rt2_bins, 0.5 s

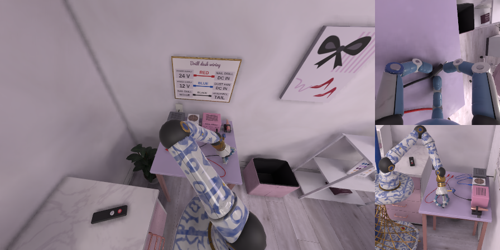R 467 -82 7, 13 -48 -87, -71 -66 26, 23, tips 0 -20 132, 17 10 133, -17 10 132. Base. Head 4 46. Camera 21 156 743, 70 4 -72, 6 -100 0

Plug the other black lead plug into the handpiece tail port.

0 128 128 125 128 128 128 238 128 134 128 122 125 128 134 125 128 128 128 128 128 128
